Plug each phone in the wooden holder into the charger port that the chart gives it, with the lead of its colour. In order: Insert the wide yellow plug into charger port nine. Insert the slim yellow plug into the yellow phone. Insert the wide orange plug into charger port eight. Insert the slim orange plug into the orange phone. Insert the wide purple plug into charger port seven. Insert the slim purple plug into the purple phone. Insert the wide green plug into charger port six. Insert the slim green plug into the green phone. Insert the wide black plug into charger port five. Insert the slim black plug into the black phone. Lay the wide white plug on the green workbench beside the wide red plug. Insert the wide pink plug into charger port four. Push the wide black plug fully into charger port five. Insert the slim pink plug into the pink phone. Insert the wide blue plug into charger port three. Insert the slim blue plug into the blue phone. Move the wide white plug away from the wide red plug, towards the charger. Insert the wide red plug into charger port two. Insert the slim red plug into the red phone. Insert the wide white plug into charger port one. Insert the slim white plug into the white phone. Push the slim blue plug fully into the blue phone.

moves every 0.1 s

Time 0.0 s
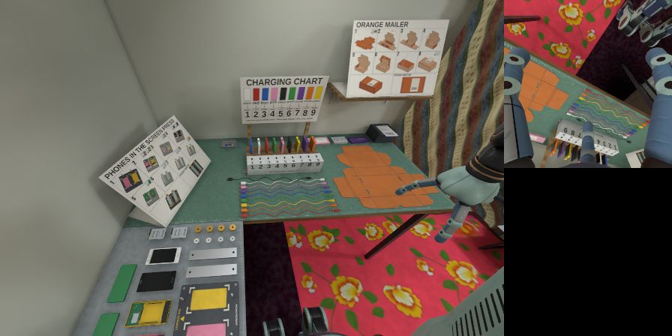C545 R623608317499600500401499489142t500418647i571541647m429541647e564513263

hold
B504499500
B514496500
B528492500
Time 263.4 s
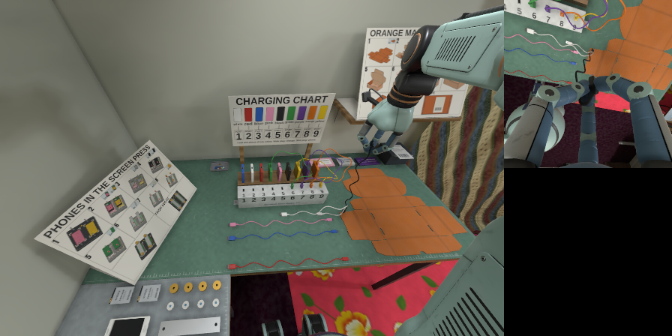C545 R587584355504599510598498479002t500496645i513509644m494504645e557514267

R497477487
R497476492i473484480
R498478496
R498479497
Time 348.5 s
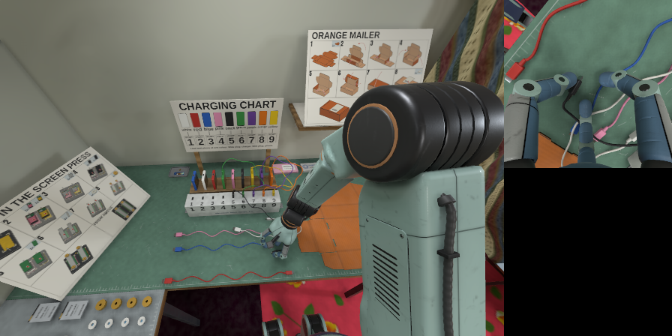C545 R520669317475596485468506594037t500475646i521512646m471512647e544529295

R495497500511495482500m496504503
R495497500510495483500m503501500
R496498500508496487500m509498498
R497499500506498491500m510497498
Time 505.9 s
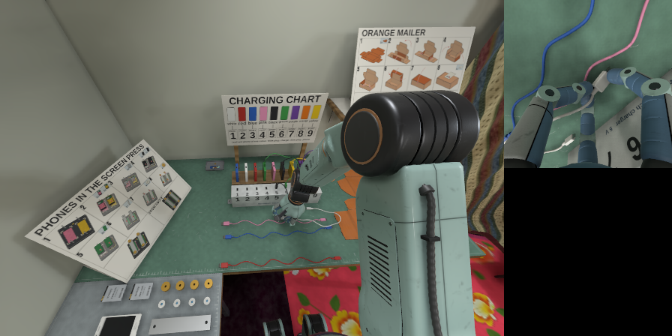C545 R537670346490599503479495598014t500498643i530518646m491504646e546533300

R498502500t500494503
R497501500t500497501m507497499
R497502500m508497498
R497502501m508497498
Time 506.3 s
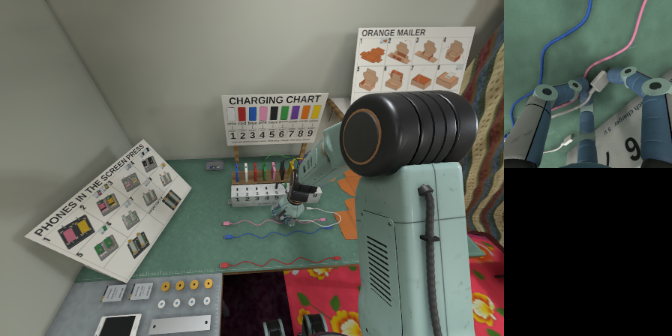C545 R536670347491600503479495598018t500492647i530518646m492502648e546533300

R497502500t500503499i496498500m508498496
R496501500t500507497i491495498m512496493
Rt500509496i490494497m513495492
R499498500t500506497i495497498m510495494
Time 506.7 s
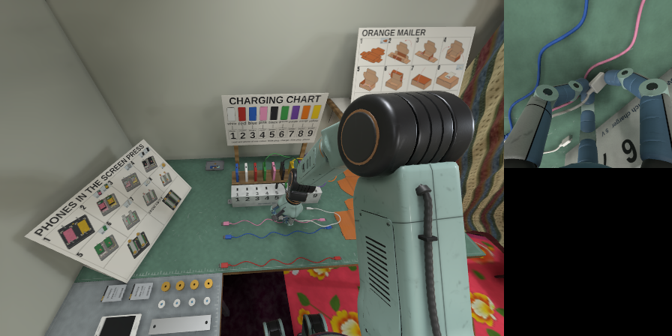C545 R535670347491600503479495598013t500493646i526516646m495503648e546534300

R500496500i496497499
R500494500
R500491500t500506497i496497499m510493493
R502485500t500507497i495497499m511493493
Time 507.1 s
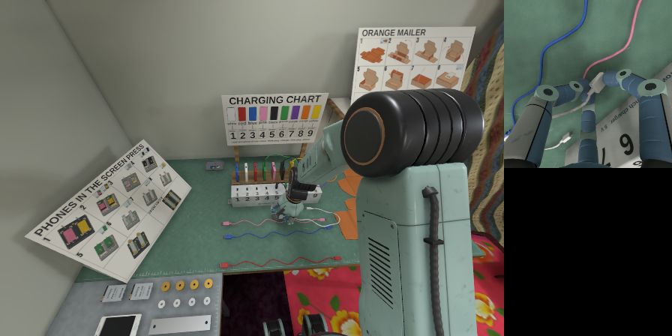C545 R535668347491600503479495598011t500494646i524514645m495504648e546532298

R505479499i495497498m512492492
R504483498t500505498i501500500m508494495
R502492499i501501500m509493495
hold
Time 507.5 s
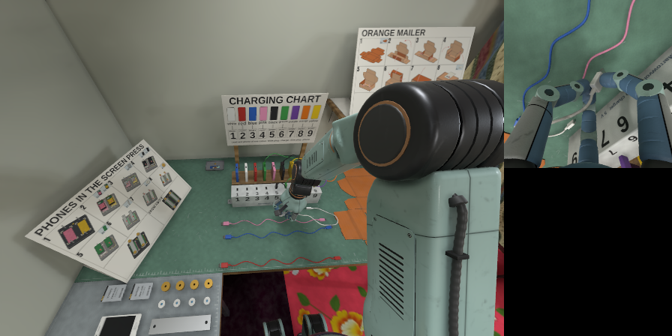C545 R536661346491600503479495598009t500494646i522513644m495505648e547528294

hold
hold
R500500500500499500500
R501498500t500506497i499499500m510492493
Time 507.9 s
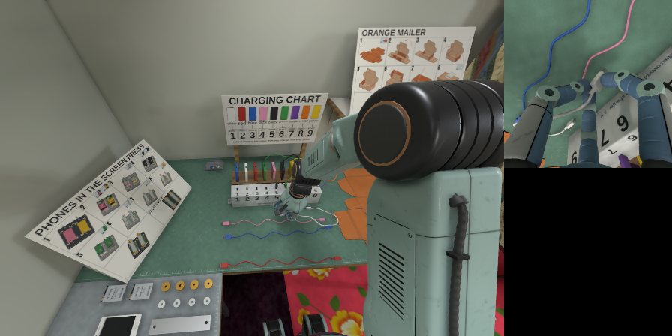C545 R536661346491600503478495598009t500494646i522513644m496505648e547528294

R507489498t500507497i498498500m511491493
R515477496500499500500
R523465494500496499500
R528458493500493498500i499500500m510492494
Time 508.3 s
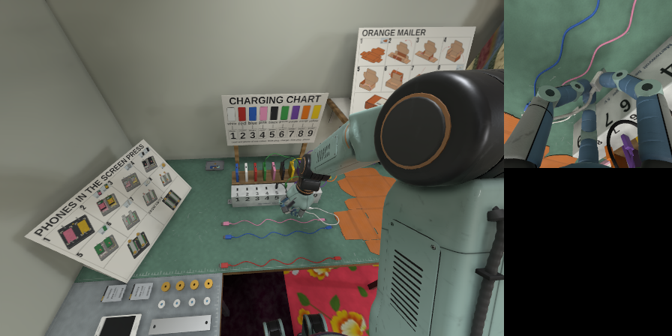C545 R542652345491600503475495597008t500495646i521512645m496505648e550523287

R529454494499492497500
R528454495499491497500
R528453497499491497500
R528452499499491497500m511491493
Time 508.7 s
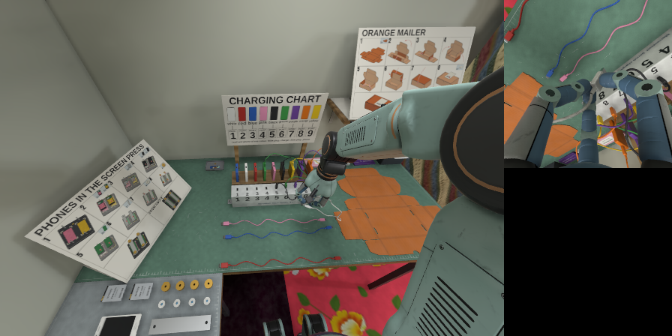C545 R553634343493600502465496593008t500495646i521512645m496505648e553516273

R527452500499491497500
R526451501499491497500
R524450501499491497500
R522450501499492497500
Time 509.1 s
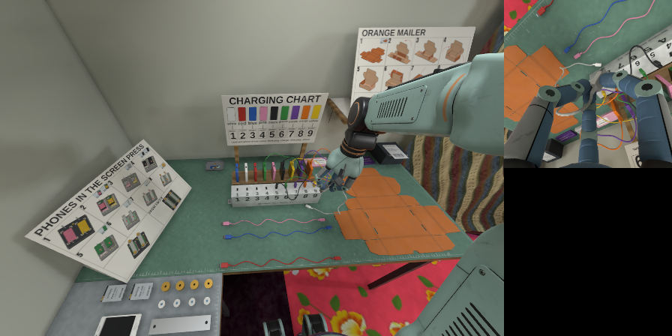C545 R565613343497600501452498588008t500495646i521512645m496505648e553513264

R517447500499495497500
R512446498
R507446496
R502450491499499500500
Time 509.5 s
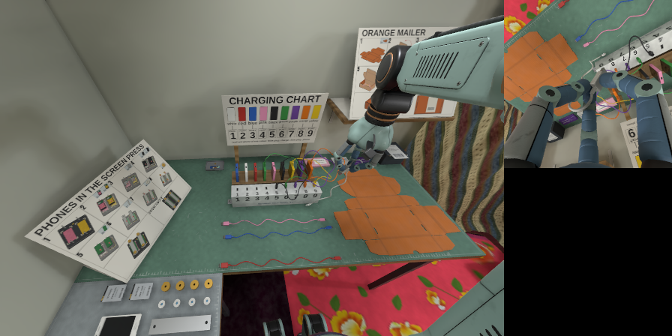C545 R572587342500600500447499585008t500495646i521512645m496505648e553511258

R497458481
R493471472
R491483468
R491492470
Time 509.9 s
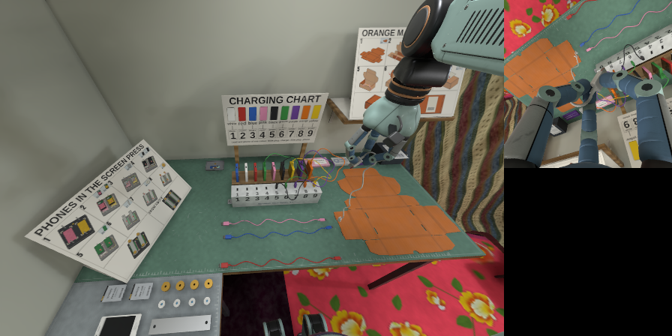C545 R569573331500600500446500584008t500495646i521512645m496505648e550509246

R492496475
R494497479
R496498484
R497499489
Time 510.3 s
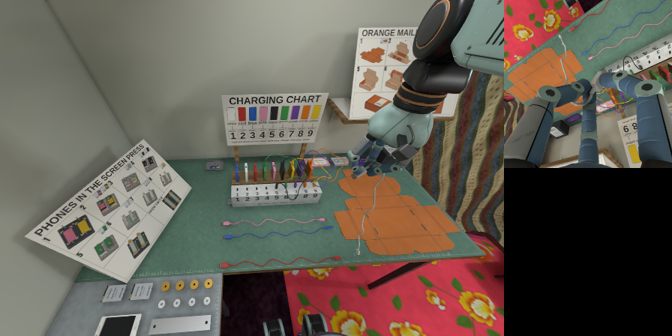C545 R566572321500600500446500584008t500495646i521512645m496505648e548509237

R498500495
R499500499
hold
hold
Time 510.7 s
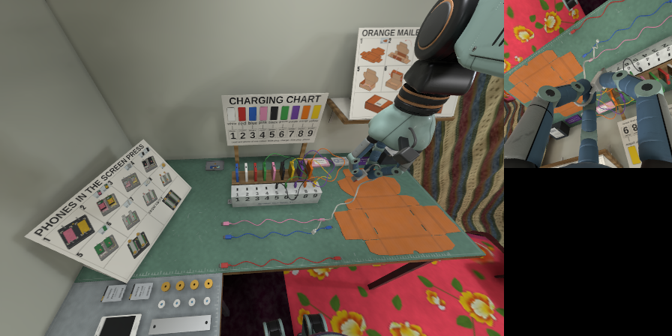C545 R566572320500600500446500584008t500495646i521512645m496505648e548509235

hold
hold
hold
hold
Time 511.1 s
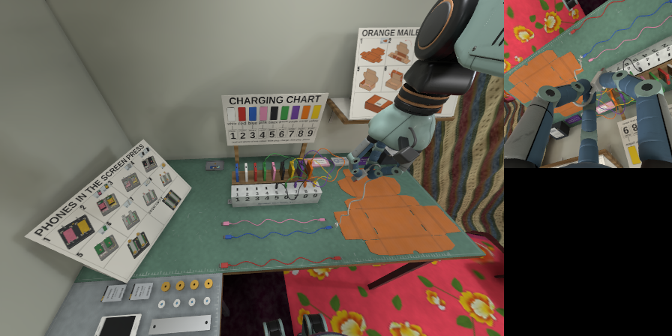C545 R566572320499600500446500584008t500495646i521512645m496505648e548509235

hold
hold
hold
hold
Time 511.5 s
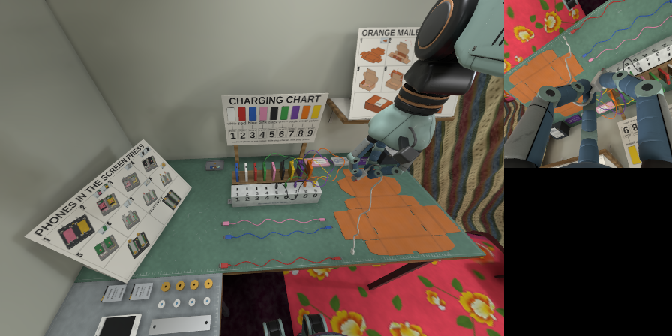C545 R566572320499600500446500584008t500495646i521512645m496505648e548509235

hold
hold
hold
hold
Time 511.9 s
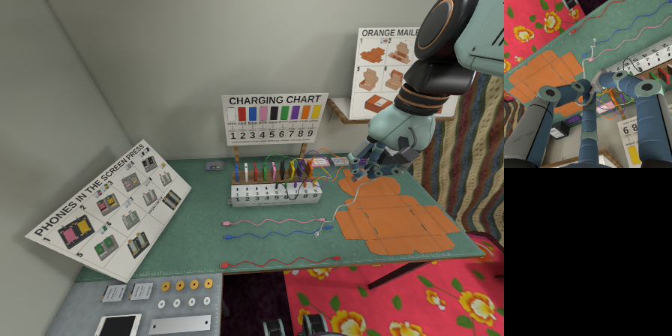C545 R566572320499600500446500584008t500495646i521512645m496505648e548509235

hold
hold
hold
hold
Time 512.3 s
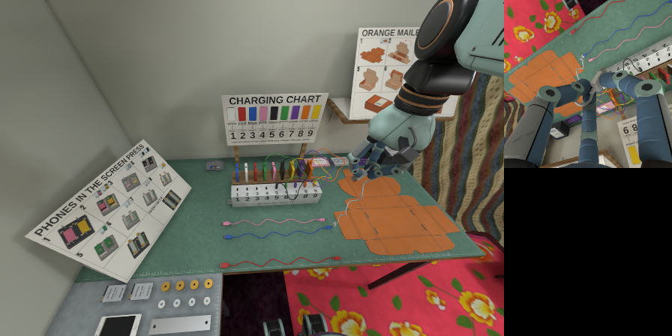C545 R566572320499600500446500584008t500495646i521512645m496505648e548509235

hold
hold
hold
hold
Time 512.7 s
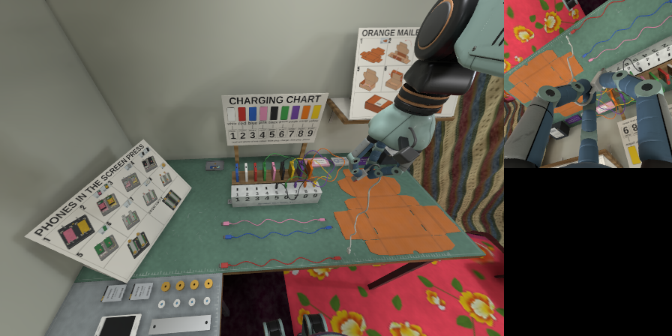C545 R566572320499600500446500584008t500495646i521512645m496505648e548509235

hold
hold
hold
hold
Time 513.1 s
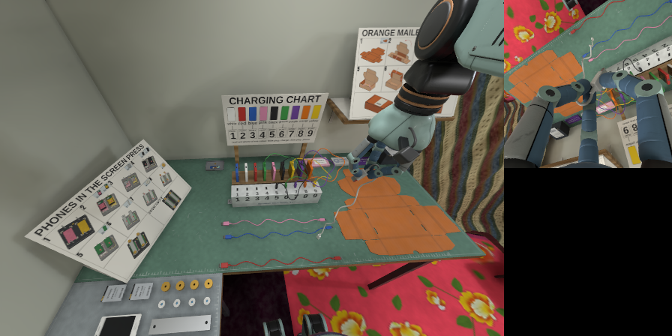C545 R566572320499600500446500584008t500495646i521512645m496505648e548509235

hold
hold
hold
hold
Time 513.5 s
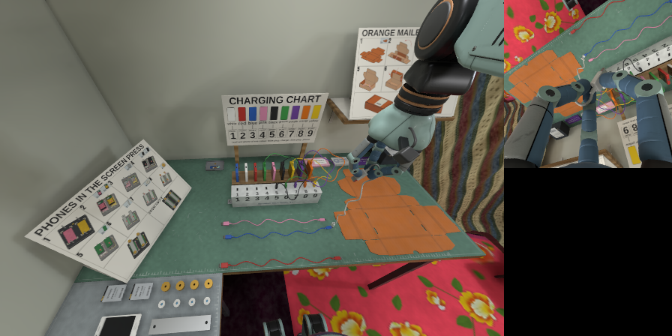C545 R566572320499600500446500584008t500495646i521512645m496505648e548509235

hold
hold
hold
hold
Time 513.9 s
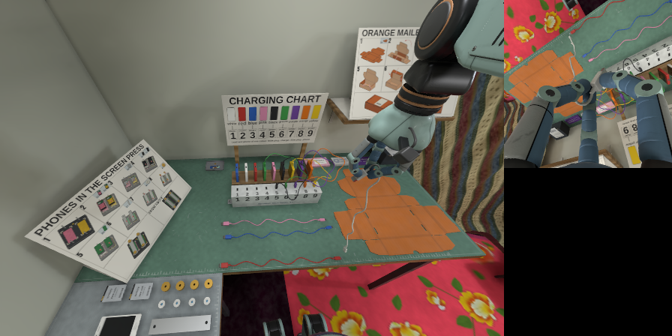C545 R566572320499600500446500584008t500495646i521512645m496505648e548509235

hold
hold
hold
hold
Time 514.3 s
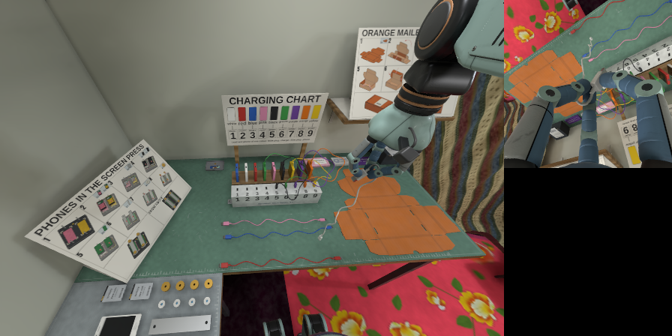C545 R566572320499600500446500584008t500495646i521512645m496505648e548509235

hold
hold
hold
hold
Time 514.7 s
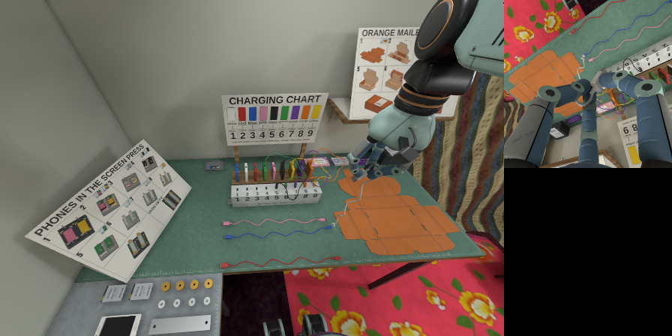C545 R566572320499600500446500584008t500495646i521512645m496505648e548509235

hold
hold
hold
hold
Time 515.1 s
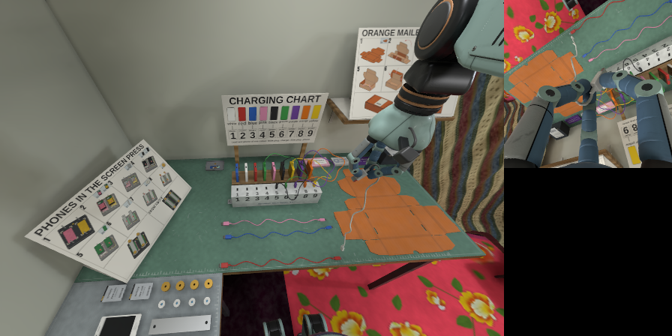C545 R566572320499600500446500584008t500495646i521512645m496505648e548509235

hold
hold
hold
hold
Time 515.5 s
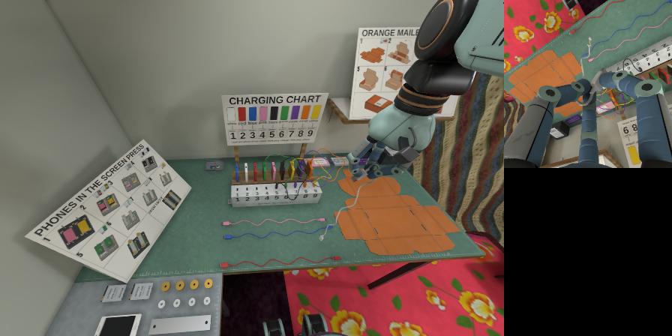C545 R566572320499600500446500584008t500495646i521512645m496505648e548509235

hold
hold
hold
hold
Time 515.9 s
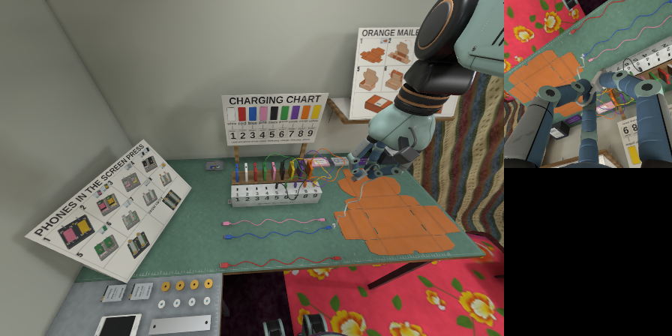C545 R566572320499600500446500584008t500495646i521512645m496505648e548509235

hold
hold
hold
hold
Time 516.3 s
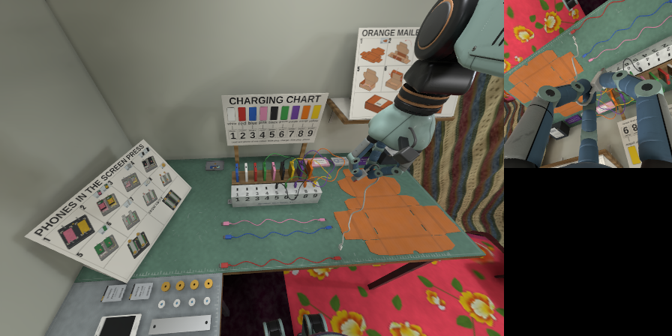C545 R566572320499600500446500584008t500495646i521512645m496505648e548509235

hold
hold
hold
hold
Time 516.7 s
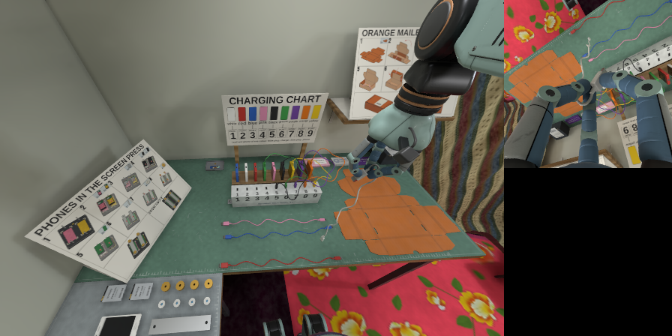C545 R566572320499600500446500584008t500495646i521512645m496505648e548509235

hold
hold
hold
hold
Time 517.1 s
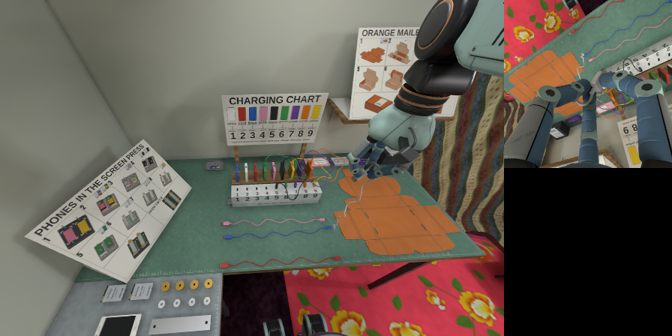C545 R566572320499600500446500584008t500495646i521512645m496505648e548509235

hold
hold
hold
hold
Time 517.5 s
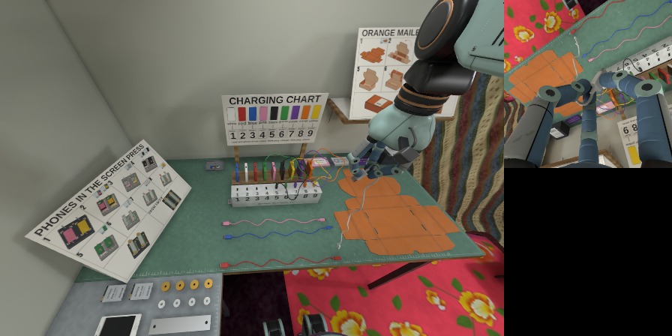C545 R566572320499600500446500584008t500495646i521512645m496505648e548509235

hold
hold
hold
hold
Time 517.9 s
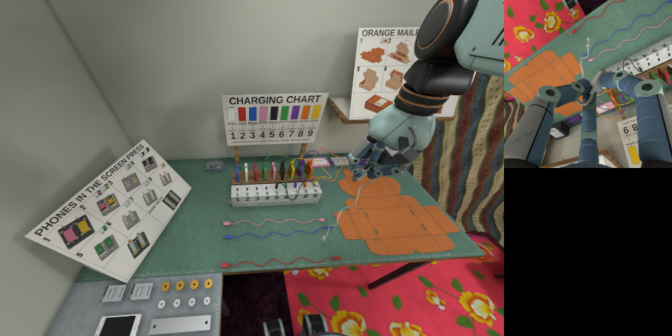C545 R566572320499600500446500584008t500495646i521512645m496505648e548509235

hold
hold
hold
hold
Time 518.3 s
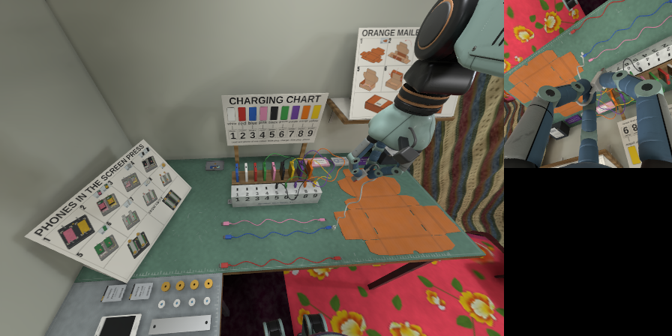C545 R566572320499600500446500584008t500495646i521512645m496505648e548509235

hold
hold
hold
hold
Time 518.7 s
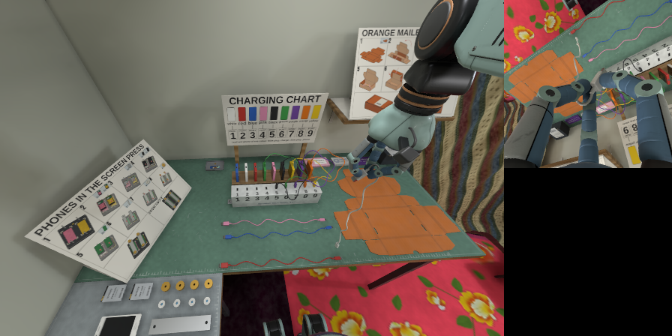C545 R566572320499600500446500584008t500495646i521512645m496505648e548509235

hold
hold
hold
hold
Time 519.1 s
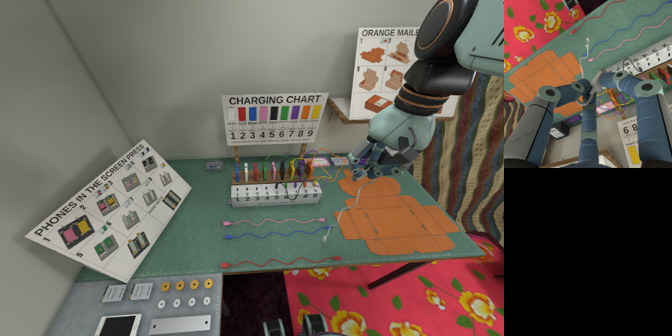C545 R566572320499600500446500584008t500495646i521512645m496505648e548509235

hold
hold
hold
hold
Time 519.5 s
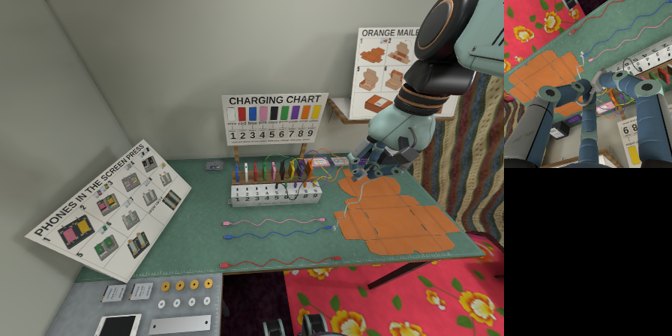C545 R566572320499600500446500584008t500495646i521512645m496505648e548509235

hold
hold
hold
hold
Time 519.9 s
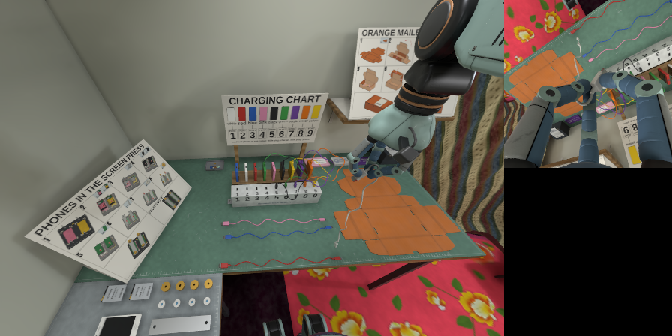C545 R566572320499600500446500584008t500495646i521512645m496505648e548509235

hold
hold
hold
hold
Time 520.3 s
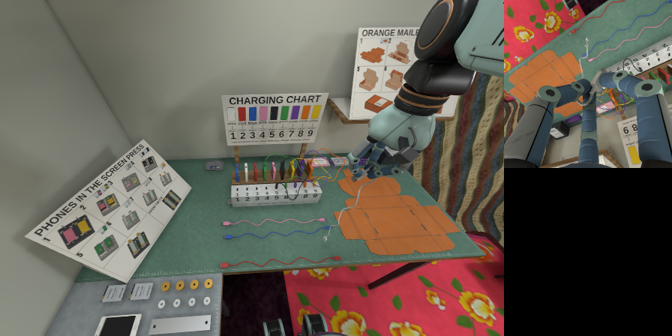C545 R566572320499600500446500584008t500495646i521512645m496505648e548509235

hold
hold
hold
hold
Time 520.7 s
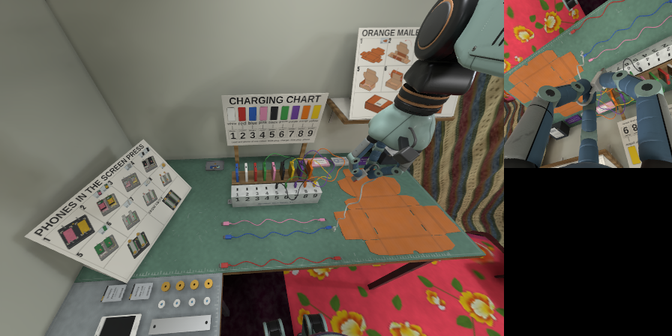C545 R566572320499600500446500584008t500495646i521512645m496505648e548509235

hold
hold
R499506500
R498513500
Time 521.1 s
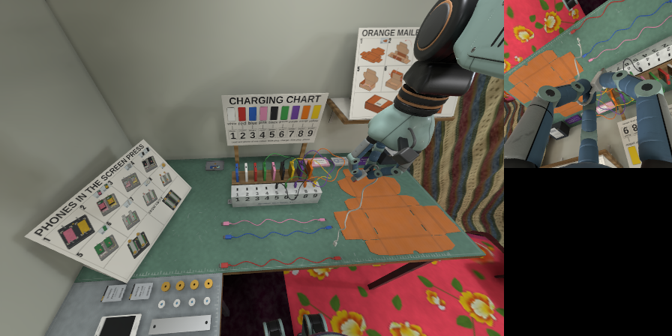C545 R566572320499600500446500584008t500495646i521512645m496505648e548509235

R497516500
R496517499
R493519499
R488521500
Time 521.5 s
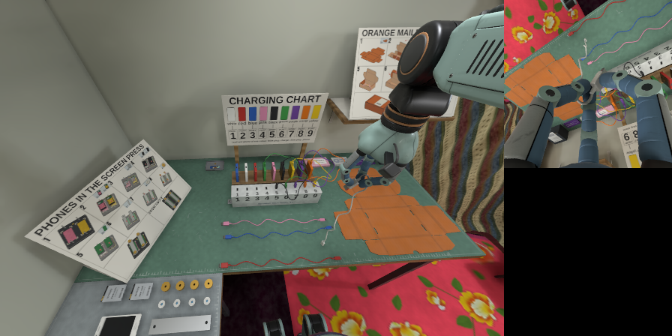C545 R563581320500600499446500584008t500495646i521512645m496505648e548509235

R479519499501500500500
R471517498
R461517498t500507497i498499499m510492493
R455519498t500508496i497498499m511491492
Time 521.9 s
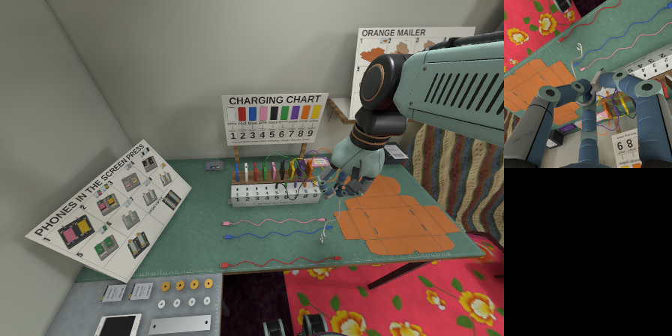C545 R554588319500600500446500584008t500495646i521512645m496505648e551509234

R453521498t500509496i496497499m512491491
R454523498t500508496i497498499m513489491
R455526498t500506497i500499500m511490493
R455529498500500499500t500507496i499499499m512489492
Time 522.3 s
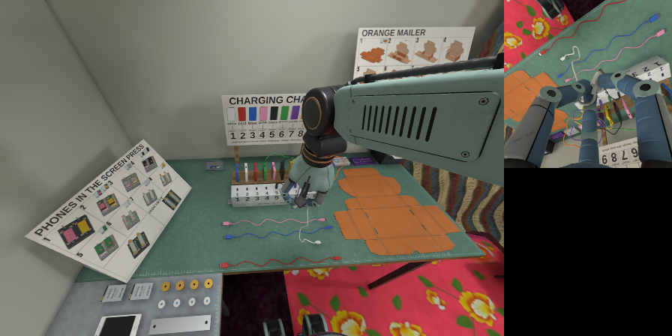C545 R531599318501600500446500584006t500496646i519511644m496506648e555509240

R457530499500500497500t500508496i498499499m514489491
R458531499500500497500t500509495i496498498m515488490
R461534498500500497500t500510495i495498498m516487489
R463538498500500496500t500511495i494497498
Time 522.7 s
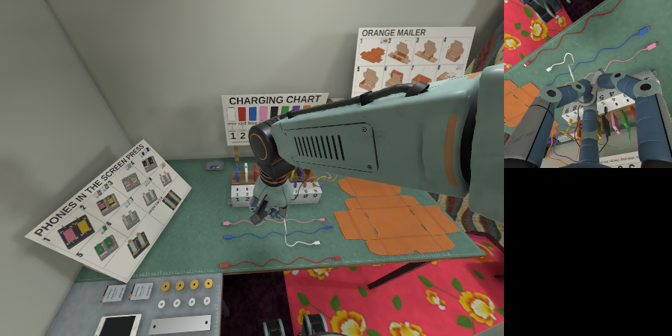C545 R514613318507600500446504584006t500496646i519511644m497506648e550510253

R465540499501500496500t500512494i494497498m518486488
R468541499501500496500t500513493i493496497m519485486
R470542499500500496500t500514492i492495496m520484485
R470542499500500496500t500515492i490494496m521483484
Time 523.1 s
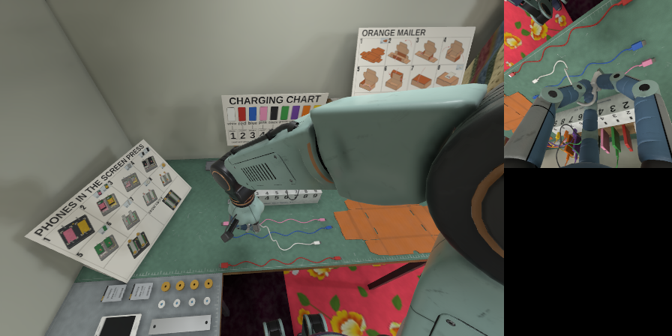C545 R499631317515599500447508584004t500497646i518510644m497506649e537515268

R472543499501500495500t500515491i489494495m522483483
R473544499501500495500t500516491m522482482
R477540499500500496500i489494494
R481534499500500497500
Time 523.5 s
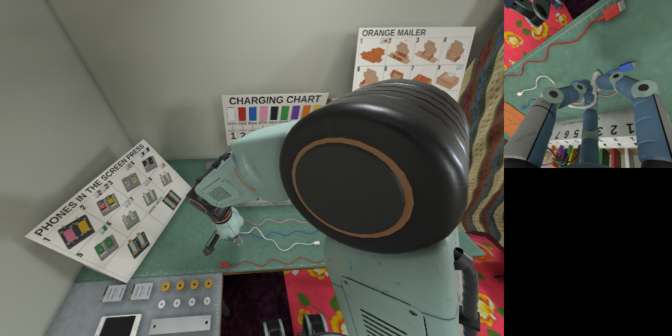C545 R488649317523597501448512584004t500497647i518510644m497507649e521525279

R486526499501500498500
R490519499501500499500
R494510500t500514492i491495496m520483485
R498503500500500500500t500512493i494497497m517485487
